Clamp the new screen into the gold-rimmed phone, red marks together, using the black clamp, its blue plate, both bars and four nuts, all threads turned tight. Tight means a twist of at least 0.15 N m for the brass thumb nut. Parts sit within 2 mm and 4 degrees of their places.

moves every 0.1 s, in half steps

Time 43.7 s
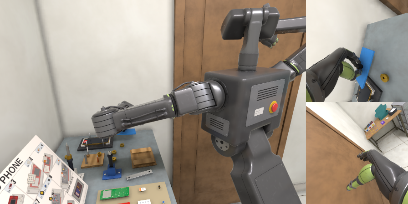C518 R646500508508515599597519489096t515488623i521606624m504606625r487607622l472604602e686491443 L450623495452585520464501407014t515468623i524438625m506440625r490459557l478459552e459566391

L394494481e495474491
L394498481r499498499
L394500481
L398504481
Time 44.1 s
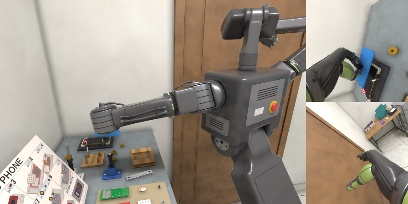C518 R646500508508515599597519489096t515488623i521606624m504606625r487607622l472604602e686491443 L426623491452585519464501407014t515469624i524438625m506440625r490457556l478459551e458562390

L404508484499502502500
L429518487
L453524491
L479524497
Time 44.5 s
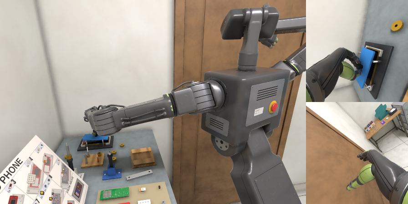C518 R645500508508515599597519489096t515488623i521606624m504606625r487607622l472604602e686491443 L412627488451585519463500407014t515469624i524438625m506440625r490457556l478459551e458565394

L494518499
L503510499
hold
hold
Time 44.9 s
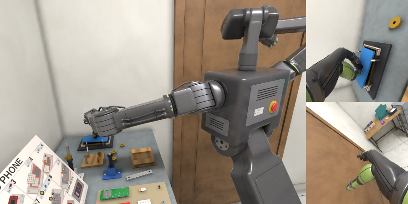C518 R646500508508515599597519489096t515488623i521606624m504606625r487607622l472604602e686491443 L412630488451585519463500407014t515469624i524438625m506440625r490457556l478459551e459567395

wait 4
L504496502
hold
hold
hold
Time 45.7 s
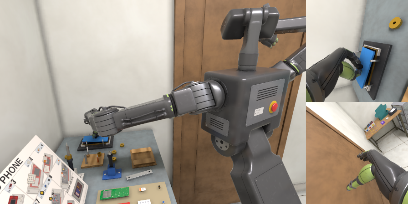C518 R646500508508515599597519489096t515488623i521606624m504606625r487607622l472604602e686491443 L412630488451585519463500407014t515469624i524438625m506440625r490457556l478459551e459567395

L501498503502498492500
L500498504502496486500
L501502503501496487500
L502506501
